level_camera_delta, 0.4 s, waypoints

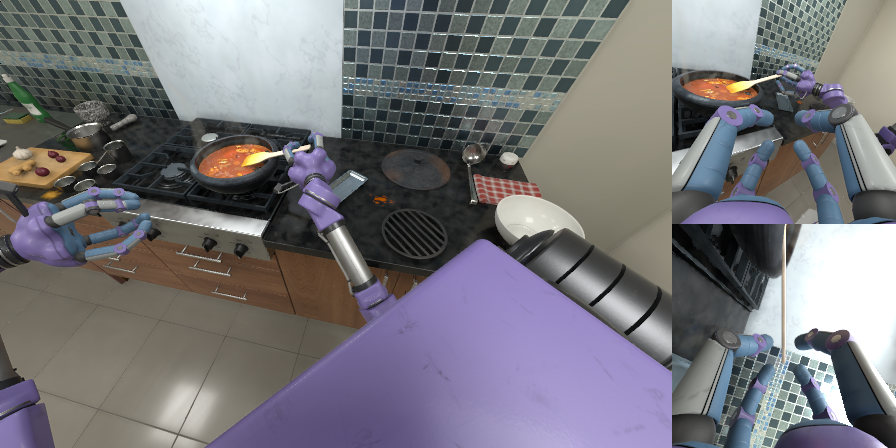R -92 428 686, -19 8 98, 43 -89 15, 50, tips 0 -35 179, 34 0 179, 0 34 179, -34 0 179. L -449 391 373, 77 13 62, 38 -88 -29, 50, tips 0 35 179, 34 0 179, 0 -34 179, -34 0 179. Camera 604, 0 76 66, 100 0 0

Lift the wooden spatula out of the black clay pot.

R475509515500499499501t500500500i501500500m500501500r499500500 L500499500500500500499t500500500i500500500m500500500r500500500
